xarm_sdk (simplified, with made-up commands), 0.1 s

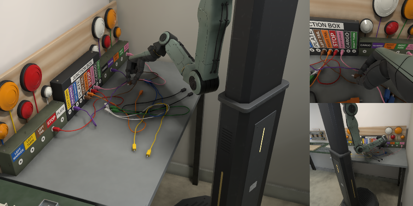R 533 23 57, -8 49 -87, 99 15 0, 1, tips 19 41 149, 22 69 151, 8 54 76, -14 52 68. Base. Camera -670 940 880, 63 -56 -54, -67 -74 -1
arm.set_servo_cartesian([532.9, 22.5, 57.3, -179.8, -29.8, 98.5])
arm.set_gripper_position(8)
arm.move_thumb(18.8, 41.2, 148.8)
arm.move_index(21.8, 68.9, 150.6)
arm.move_middle(8.1, 54.0, 75.8)
arm.move_ring(-14.2, 52.1, 67.5)
base.move(0.0, 0.0, 0.0)

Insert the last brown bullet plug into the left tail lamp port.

arm.set_servo_cartesian([532.1, 23.2, 60.3, -179.7, -29.9, 98.6])
arm.set_gripper_position(0)
arm.move_thumb(20.2, 51.6, 145.7)
arm.move_index(22.7, 59.0, 147.8)
arm.move_middle(8.1, 53.2, 75.9)
arm.move_ring(-14.3, 52.2, 67.6)
